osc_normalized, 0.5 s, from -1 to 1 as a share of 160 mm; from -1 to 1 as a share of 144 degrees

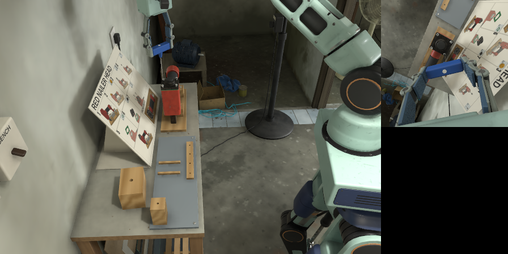R 606 -314 325, 0 0 -100, 58 81 0, 75. Base. Camera 293 633 783, 17 -75 -64, -98 -19 -4

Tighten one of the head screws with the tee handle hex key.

[0.004, 0.003, -0.038, 0.000, -0.002, -0.347, 0.06, 0.000, 0.000, 0.000]
